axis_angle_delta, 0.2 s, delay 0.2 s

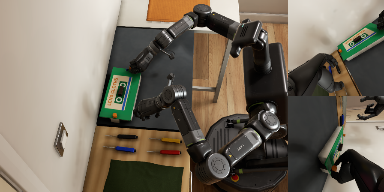R 685 -107 62, 76 -11 -64, 15 99 0, 6, tips 15 31 124, 16 60 125, 6 44 66, -10 40 59, -21 40 53. L 568 195 138, 0 0 -100, -100 -1 0, 56, tips 15 -11 124, 24 -82 125, 6 -82 125, -10 -40 66, -21 -39 60. Base. Camera 463 919 1399, 9 -54 -84, -99 -11 -4

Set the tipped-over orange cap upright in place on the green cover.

right position: 0.3 0.1 1.9; rotation: 0.18 0.76 -0.62 15.9; gripper: 0.0; thumb: 0.1 0.9 -0.2; index: 0.2 -0.9 -0.3; middle: 0.0 0.0 -0.3; ring: 0.0 0.0 -0.1; little: 0.0 0.1 -0.2
left position: 0.0 0.0 0.0; gripper: 5.6; thumb: 0.0 0.0 0.0; index: 0.0 0.0 0.0; middle: 0.0 0.0 0.0; ring: 0.0 0.0 -0.1; little: 0.0 0.0 0.0
base: 0.0 0.0 0.0
